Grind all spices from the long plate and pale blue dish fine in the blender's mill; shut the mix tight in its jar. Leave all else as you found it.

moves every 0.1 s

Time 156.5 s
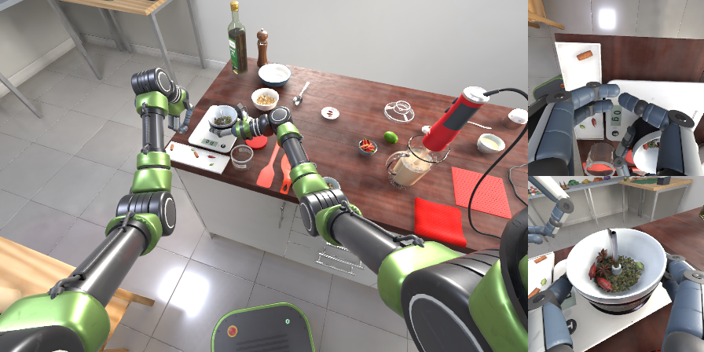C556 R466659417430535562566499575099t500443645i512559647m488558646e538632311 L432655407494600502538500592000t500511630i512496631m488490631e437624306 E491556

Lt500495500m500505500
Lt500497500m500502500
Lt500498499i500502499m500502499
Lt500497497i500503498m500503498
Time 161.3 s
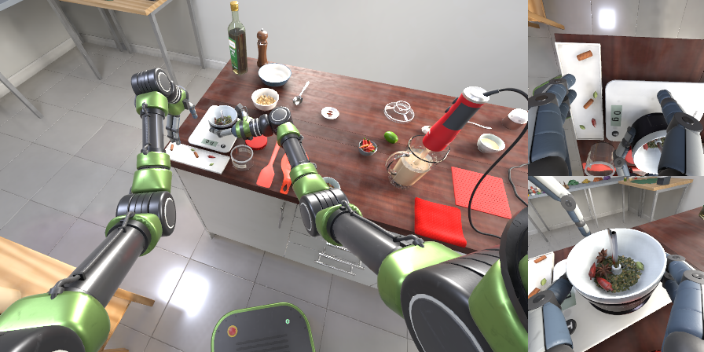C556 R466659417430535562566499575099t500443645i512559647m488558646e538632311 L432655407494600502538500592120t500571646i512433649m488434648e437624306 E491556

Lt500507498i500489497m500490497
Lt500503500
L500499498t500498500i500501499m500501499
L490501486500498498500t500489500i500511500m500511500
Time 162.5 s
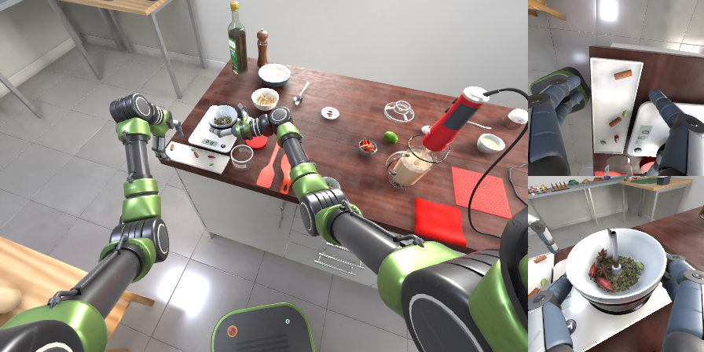C556 R466659417430535562566500575099t500443645i512559647m488558646e538632312 L421664393501600502532498595092t500555646i512445647m488447646e432635294 E491556

Lt500497500i500502500m500503501
L500499498t500491500i500507500m500507500
Lt500499500i500501500m500499500
Lm500498500
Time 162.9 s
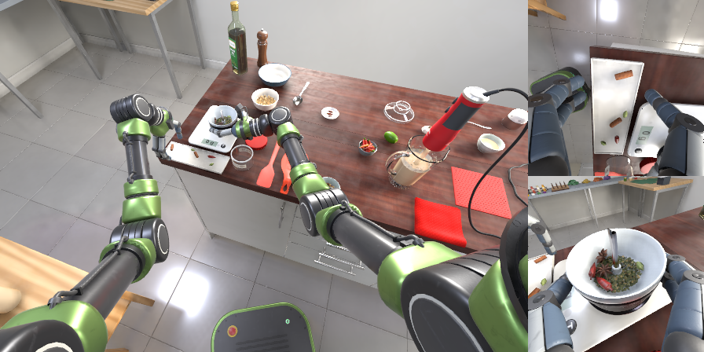C556 R466659417430535562566499575099t500443645i512559647m488558646e538632312 L421664393501600502532498595084t500550646i512449647m488450647e432635294 E491556

hold
hold
Lt500501500
Lt500501500
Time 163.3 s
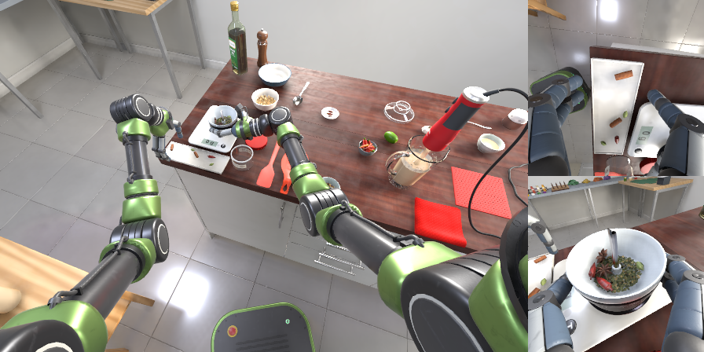C556 R466659417430535562566499575099t500443645i512559647m488558646e538632312 L421664393501600502532498595089t500553646i512447647m488447647e432635294 E491556

hold
hold
L501506499t500497500i500503500m500503500
L502512499t500494500
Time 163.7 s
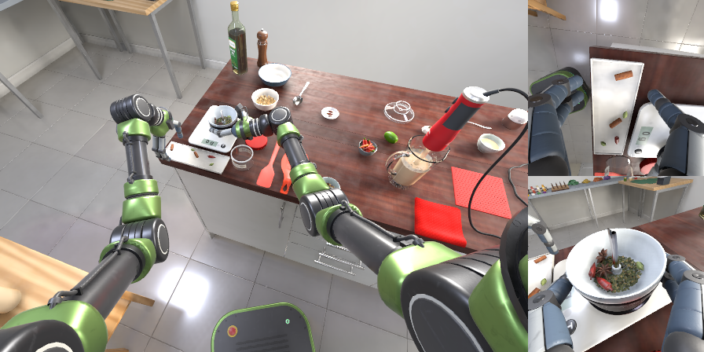C556 R466659417430535562566499575099t500443645i512559647m488558646e538632312 L421665393501600502532498595087t500553646i512448647m488448647e432635294 E491556

L502516499t500497500i500502500
L502514499t500494500i500504500m500504500
L501509499t500501500i500501500m500501500
hold
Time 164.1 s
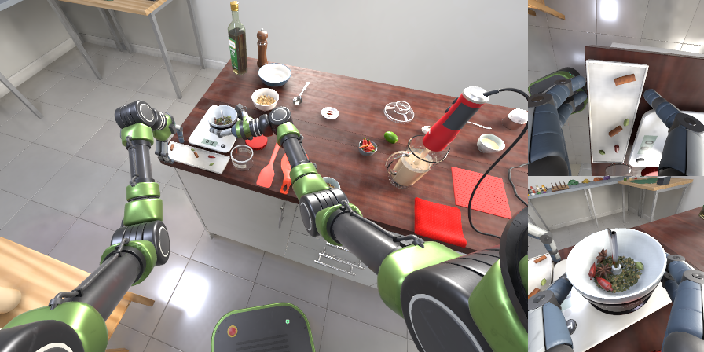C556 R466659417430535562566499575099t500443645i512559647m488558646e538632312 L421669393501600502532498595081t500549646i512451647m488451647e433636293 E491556

hold
hold
hold
Lt500496500i500503500m500504500
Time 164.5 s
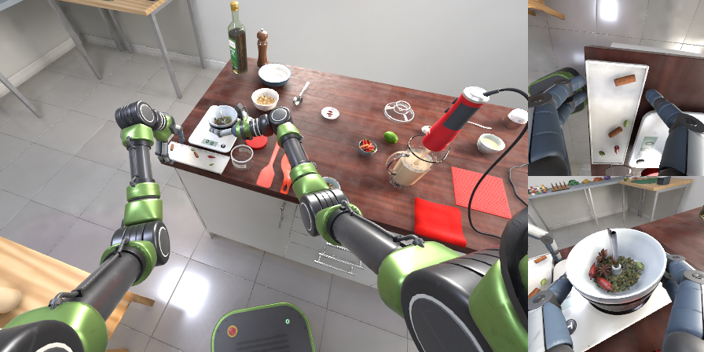C556 R466659417430535562566499575099t500443645i512559647m488558646e538632312 L421670393501600502532498595083t500550646i512451647m488451647e433636293 E491556

Lt500495500i500504500
Lm500504500
Lt500495500i500504500m500505500
Lt500495500i500504500
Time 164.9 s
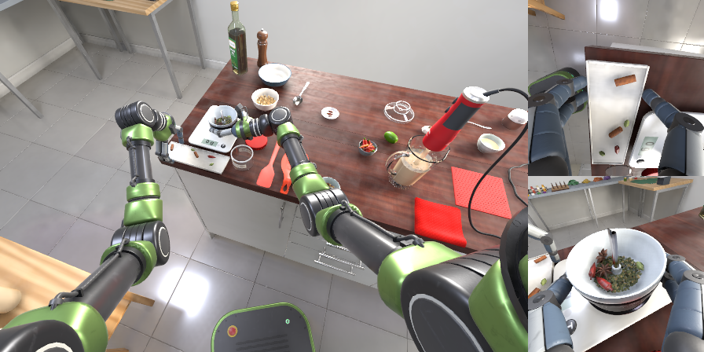C556 R466659417430535562566499575099t500443645i512559647m488558646e538632312 L421670393501600502532498595074t500545646i512454647m488454647e433636293 E491556

Lt500495500i500499500m500499500
Li500503500m500503500
Lt500491499i500507499m500508499
Lt500487498i500512499m500512499
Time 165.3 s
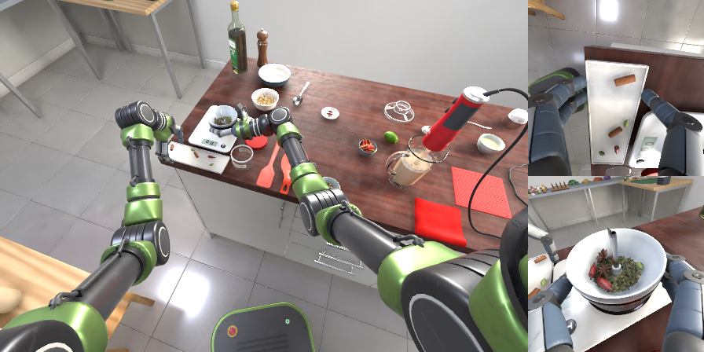C556 R466659417430535562566500575099t500443645i512559647m488558646e538632312 L421670393501600502532498595073t500544646i512454647m488454647e433636293 E491556

hold
Lt500486498i500513499m500513499
hold
hold
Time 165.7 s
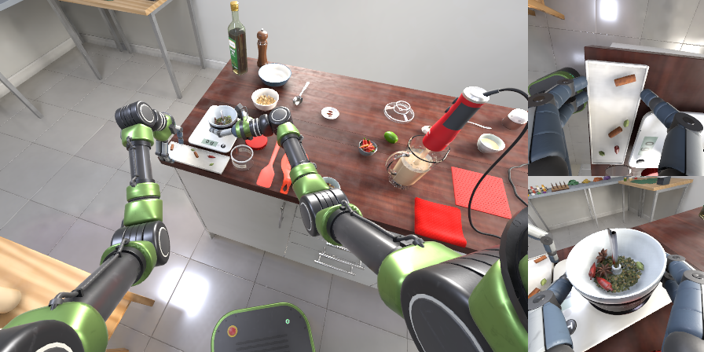C556 R466659417430535562566499575099t500443645i512559647m488558646e538632312 L421670393501600502532498595071t500543645i512455646m488455646e433636293 E491556

hold
L500499498
L500499496
L499499494
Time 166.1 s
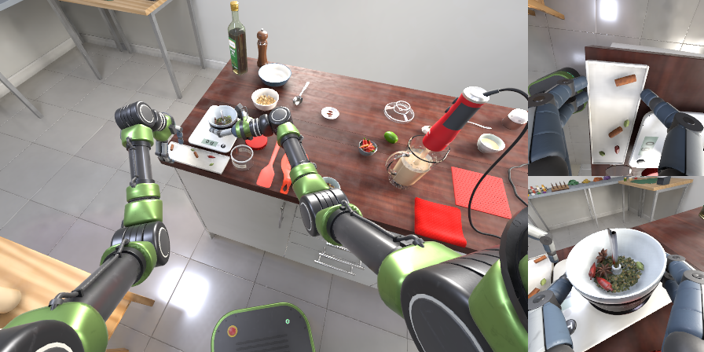C556 R466659417430535562566500575099t500443645i512559647m488558646e538632312 L421670393501600502532497595071t500543645i512455646m488455646e433636292 E491556

L498499492
L498499490
L497499489
L497499489
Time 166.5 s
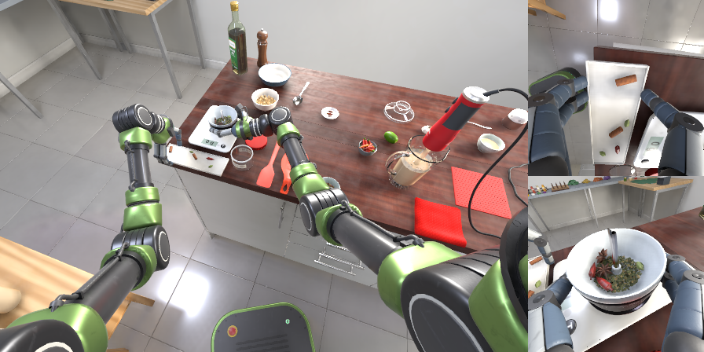C556 R466659417430535562566499575099t500443645i512559647m488558646e538632312 L420670390501600503532497595071t500543645i512455646m488456646e433638290 E491556

L497499490
L498499492
L499499494
hold
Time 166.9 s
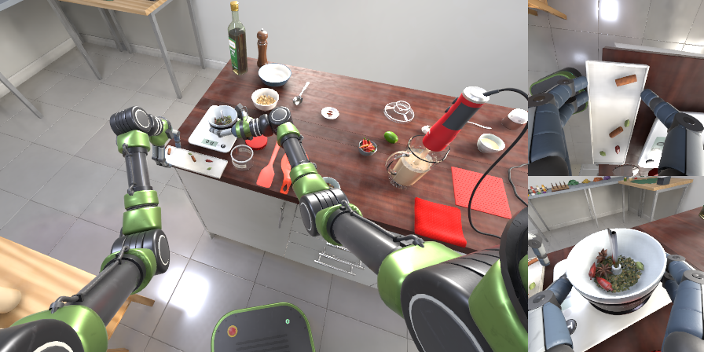C556 R466659417430535562566499575099t500443645i512559647m488558646e538632312 L419670388501600502532497595071t500543645i512455646m488456646e432639289 E491556

hold
hold
hold
Lt500487499i500510500m500511500
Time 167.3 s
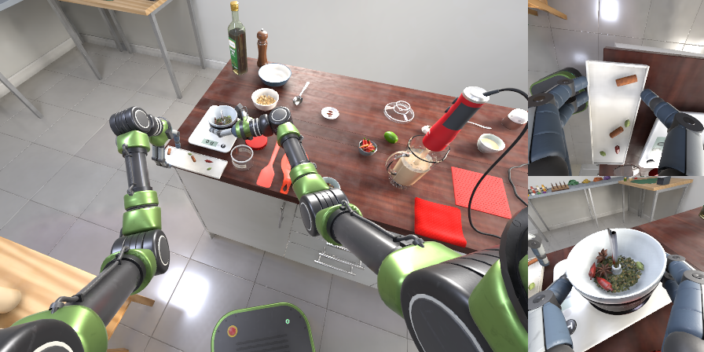C556 R466659417430535562566499575099t500443645i512559647m488558646e538632312 L419670388501600502532497595071t500543645i512455646m488455646e432639288 E491556

Lt500494500i500505500m500505500
Lt500501500i500499500m500499500
Lt500502500i500498500m500498500
Lt500503500i500497500m500497500
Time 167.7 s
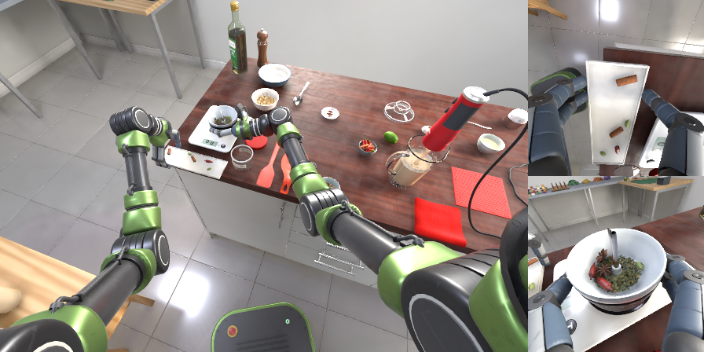C556 R466659417430535562566499575099t500443645i512559647m488558646e538632312 L419670388501600502532498595075t500545645i512453647m488454647e432639289 E491556

Lt500504500i500496500m500496500
Lt500506500i500496500m500496500
Lt500504500i500499500m500498500
hold
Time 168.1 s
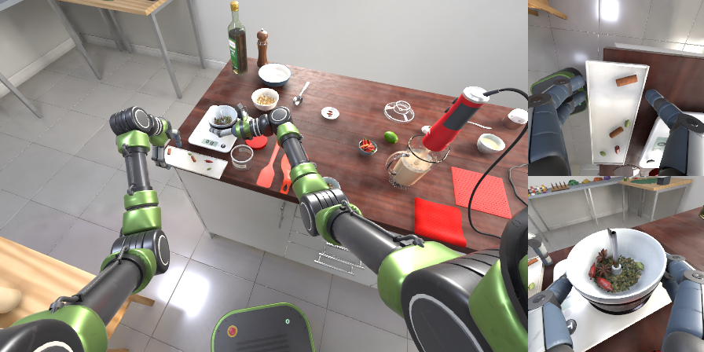C556 R466659417430535562566499575099t500443645i512559647m488558646e538632312 L419670388501600502532498595083t500550645i512450647m488450647e432639289 E491556

hold
hold
L506499497
L515499494
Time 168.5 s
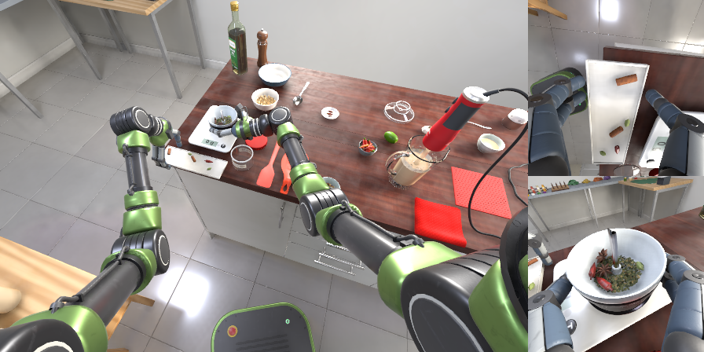C556 R466659417430535562566499575099t500443645i512559647m488558646e538632312 L420670387501600502532498595083t500550645i512451647m488450647e432639289 E491556

L522499491501500500500
L527499490
L528499490502500499500
L528499490
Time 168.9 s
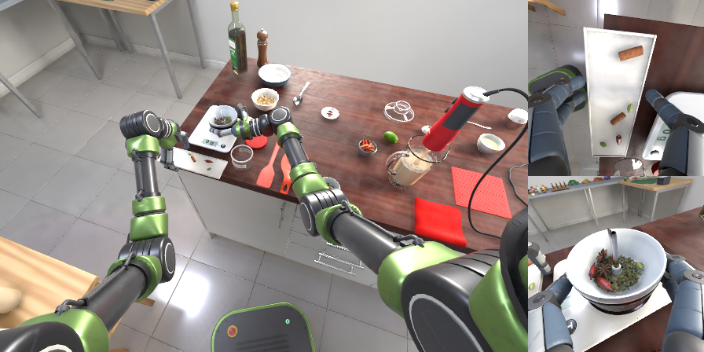C556 R466659417430535562566499575099t500443645i512559647m488558646e538632312 L428670385501600504532496595083t500550645i512451647m488450647e436642285 E491556

L527500490502499499500
L526500490
L522501491
L518501493501500500500
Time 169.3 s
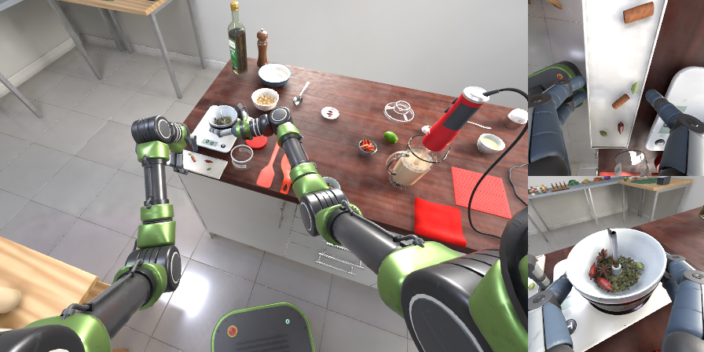C556 R466659417430535562566500575099t500443645i512559647m488558646e538632312 L436670382502600505531495595083t500550645i512451647m488450647e439644282 E491556

L512500495
L507500497
hold
hold
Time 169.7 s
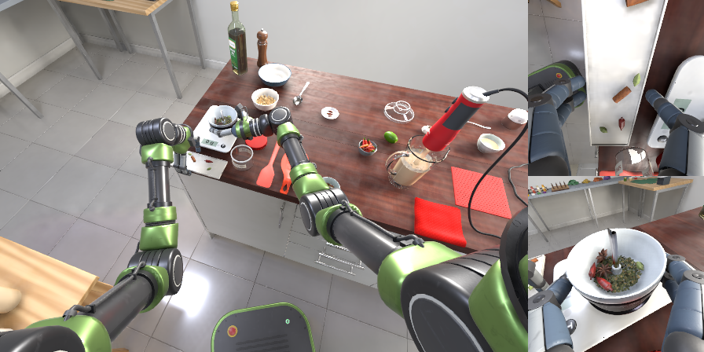C556 R466659417430535562566500575099t500443645i512559647m488558646e538632312 L438670381501600506531494595083t500550645i512451647m488450647e440645280 E491556

hold
L500499499
hold
L499500499
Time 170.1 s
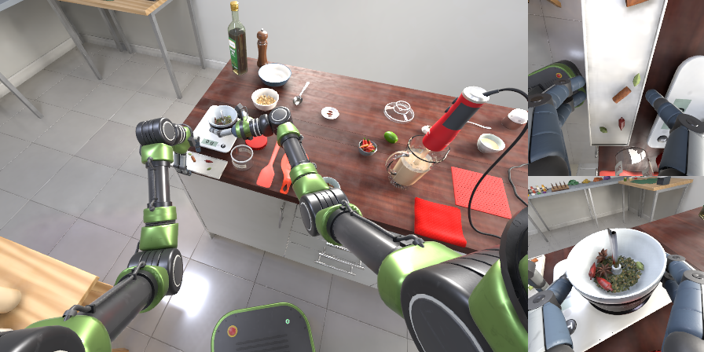C556 R466659417430535562566499575099t500443645i512559647m488558646e538632312 L438670381502600506531494595083t500550645i512451647m488450647e440645280 E491556

hold
hold
L500500499
hold
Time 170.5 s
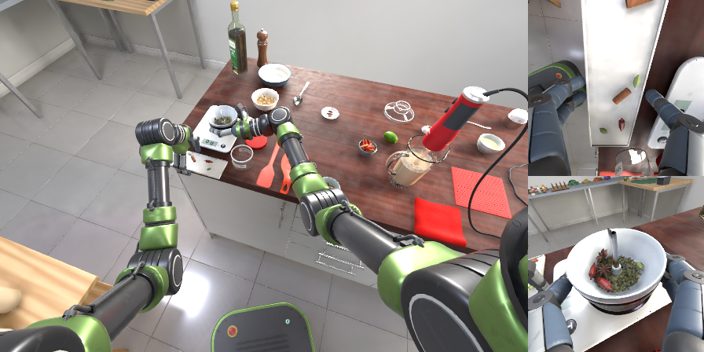C556 R466659417430535562566499575099t500443645i512559647m488558646e538632312 L438670381502600506531494595083t500550645i512451647m488450647e440645280 E491556

hold
Lt500494500i500505500m500505500
hold
Li500505500m500505500
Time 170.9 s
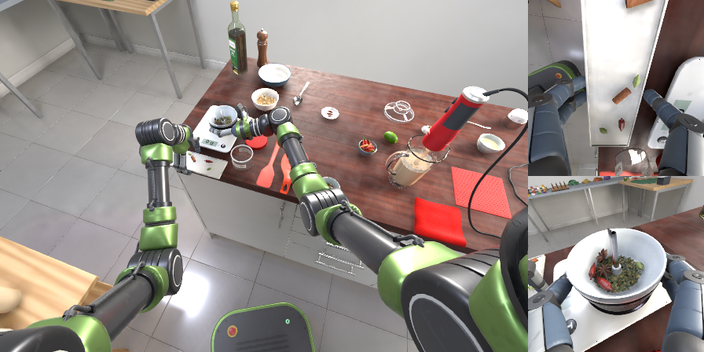C556 R466659417430535562566500575099t500443645i512559647m488558646e538632312 L438670382502600506531494595076t500547645i512454647m488453647e440645280 E491556

Lt500494500i500501500m500505500
Lt500494501i500499500m500499500
Lt500498501i500501500m500501500
Lt500490500i500508500m500507500
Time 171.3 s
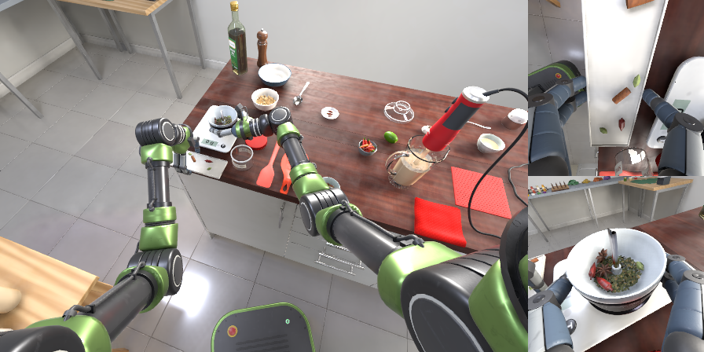C556 R466659417430535562566500575099t500443645i512559647m488558646e538632312 L438670382502600506531494595075t500545646i512454647m488454647e440645280 E491556

Lt500483498i500514499m500515499
Lt500478496i500517498m500518498
hold
Lt500478496i500517498m500518498
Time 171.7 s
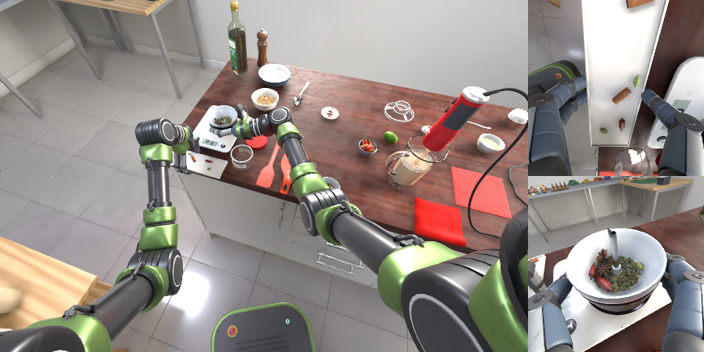C556 R466659417430535562566500575099t500443645i512559647m488558646e538632312 L438670382502600506531494595071t500544645i512456646m488456647e440645280 E491556

Lt500478497
hold
hold
hold
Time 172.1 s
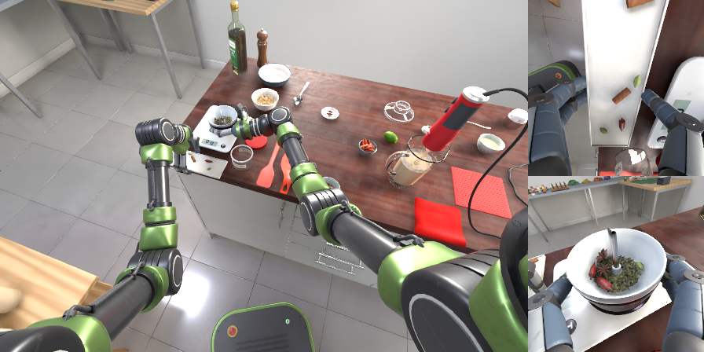C556 R466659417430535562566500575099t500443645i512559647m488558646e538632312 L438670382502600506531494595071t500544645i512456646m488456647e440645280 E491556

hold
hold
hold
hold
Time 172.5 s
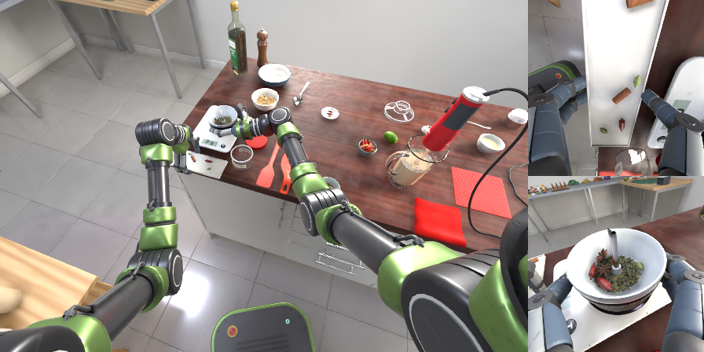C556 R466659417430535562566500575099t500443645i512559647m488558646e538632312 L438670382502600506531494595071t500544645i512456646m488456647e440645280 E491556

hold
hold
hold
hold
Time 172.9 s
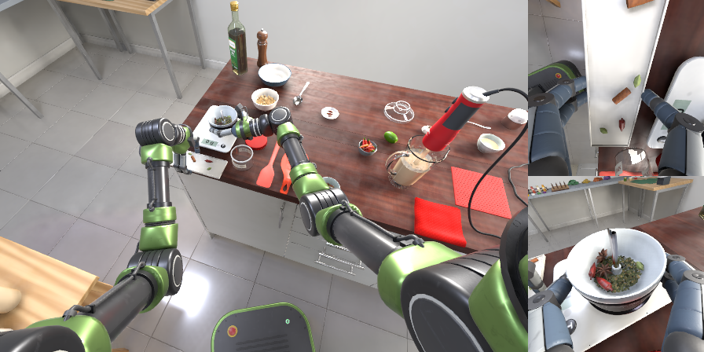C556 R466659417430535562566500575099t500443645i512559647m488558646e538632312 L438670382502600506531494595071t500544645i512456646m488456647e440645280 E491556

hold
hold
hold
hold
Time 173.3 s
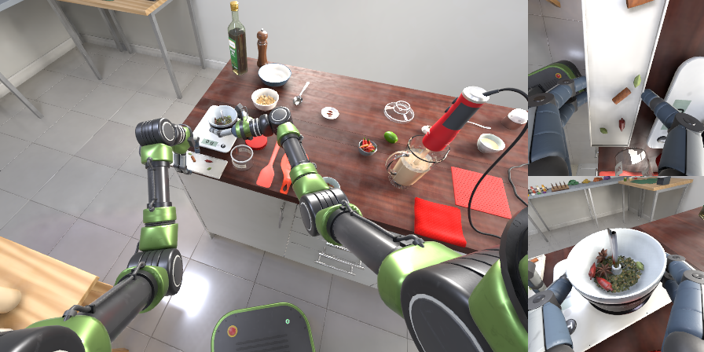C556 R466659417430535562566500575099t500443645i512559647m488558646e538632312 L438670382502600506531494595071t500544645i512456646m488456647e440645280 E491556

hold
hold
hold
hold
